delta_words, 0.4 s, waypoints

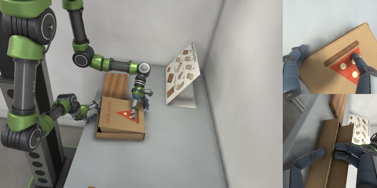R -158 958 957, 68 46 57, 34 -89 31, 22, tips 0 -21 130, 12 20 131, -12 17 129. L 80 944 970, 14 92 -35, -53 -23 -82, 120, tips 0 68 146, 12 -67 147, -12 -71 145. Base. Camera 1828, 6 64 76, 100 -9 0

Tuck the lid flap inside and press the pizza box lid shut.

R left 15 up 22 near 14 tipnear 3 cw 2 tipleft 5 open 10t500497500i500503500m500511503 L left 3 down 4 away 1 tipaway 3 tipright 1 close 14t500500500i500500499m500508502 B500500500
